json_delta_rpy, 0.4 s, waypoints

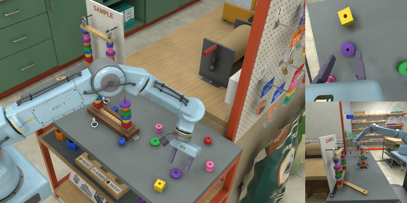R 546 -319 47, -49 -7 -87, -12 99 -1, 54. Camera -66 -765 963, 57 51 -65, 68 -73 2

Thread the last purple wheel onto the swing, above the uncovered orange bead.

{"arm": {"position": {"x": -10.4, "y": -4.1, "z": -29.2}, "rotation": {"roll": 0.0, "pitch": -0.1, "yaw": 0.0}}}
